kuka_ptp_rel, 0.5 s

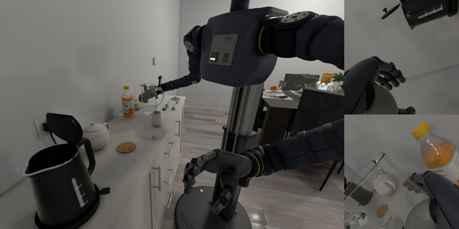R joints -37 29 52 66 132 -85 -27, 211 -534 167, 44 88 -19, 89 -45 0, 96, tips 14 -10 123, 20 108 122, 3 108 125, -13 110 120, -29 107 100. L joints 59 69 -123 116 -73 -71 66, 479 317 222, 90 42 -14, -44 86 -25, 46, tips 15 -16 124, 21 -78 125, 4 -77 125, -12 -78 122, -28 -80 109. Torso joints 891. Camera 660 476 498, -50 -77 -39, -85 53 2

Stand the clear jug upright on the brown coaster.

R: PTP_REL {A1 -0.50, A2 -0.52, A3 -1.95, A4 9.40, A5 -1.93, A6 8.13, A7 4.03}
R: GRIP(88.4)
R: SET_thumb({thumb_x -0.3, thumb_y -1.0, thumb_z 0.4})
R: SET_index({index_x -0.3, index_y -1.1, index_z 0.2})
R: SET_middle({middle_x -0.1, middle_y -1.0, middle_z -0.2})
R: SET_little({little_x -1.1, little_y -1.0, little_z 0.7})
L: PTP_REL {A1 0.07, A2 0.02, A3 0.03, A4 0.07, A5 0.09, A6 0.09, A7 -0.08}
L: GRIP(46.3)
